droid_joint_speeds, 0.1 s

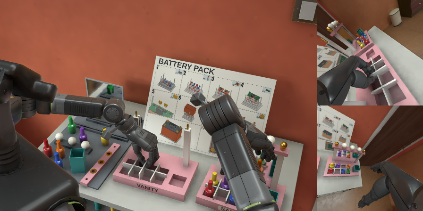R joints 105 63 -73 117 -108 98 -116, 459 -292 343, -1 0 -100, 96 -26 0, 96, tips 15 -12 123, 21 106 124, 4 106 125, -13 107 122, -28 104 102. L joints 69 41 -80 93 88 -46 -25, 499 87 55, 1 -7 -100, -37 93 -7, 0, tips 15 -40 124, 23 -54 125, 6 -54 125, -10 -43 56, -22 -42 51. Torso joints 267. Camera -201 -626 1039, 59 55 -59, 68 -73 -1

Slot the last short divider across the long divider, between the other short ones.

[0.00, 0.00, 0.00, 0.00, 0.00, 0.00, 0.00, 0.00, 0.000, 0.000, 0.000, 0.000, 0.000, 0.000, 0.000, 0.000, 0.000, 0.000, 0.000, 0.000, 0.000, 0.000, 0.000, -0.04, -0.02, -0.01, -0.03, -0.02, 0.03, -0.03, 1.00, 0.000, 0.000, 0.000, 0.000, 0.000, 0.000, 0.000, 0.000, 0.000, 0.000, 0.000, 0.000, 0.000, 0.000, 0.000, 0.000]
